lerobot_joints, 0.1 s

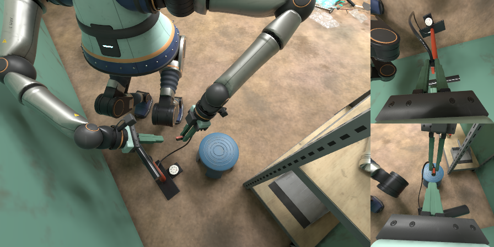R joints 71 -6 -93 59 -63 58 -71, 363 208 550, -38 60 -71, 84 53 1, 0. L joints 62 91 -99 127 79 -34 -24, 317 287 508, 27 -39 -88, 84 55 1, 13. Torso joints 36. Camera 566 363 1117, -44 -12 -89, -21 98 -3
{"right_j1.pos": 71.2, "right_j2.pos": -6.4, "right_j3.pos": -93.4, "right_j4.pos": 59.3, "right_j5.pos": -62.8, "right_j6.pos": 57.8, "right_j7.pos": -71.4, "right_grip.pos": 0, "left_j1.pos": 62.4, "left_j2.pos": 91.1, "left_j3.pos": -99.1, "left_j4.pos": 126.6, "left_j5.pos": 78.6, "left_j6.pos": -33.9, "left_j7.pos": -23.8, "left_grip.pos": 16, "t1.pos": 36.3}

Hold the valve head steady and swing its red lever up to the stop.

{"right_j1.pos": 71.2, "right_j2.pos": -6.4, "right_j3.pos": -93.4, "right_j4.pos": 59.3, "right_j5.pos": -62.8, "right_j6.pos": 57.8, "right_j7.pos": -71.3, "right_grip.pos": 0, "left_j1.pos": 63.8, "left_j2.pos": 90.0, "left_j3.pos": -97.1, "left_j4.pos": 128.2, "left_j5.pos": 79.2, "left_j6.pos": -35.9, "left_j7.pos": -21.9, "left_grip.pos": 0, "t1.pos": 36.3}
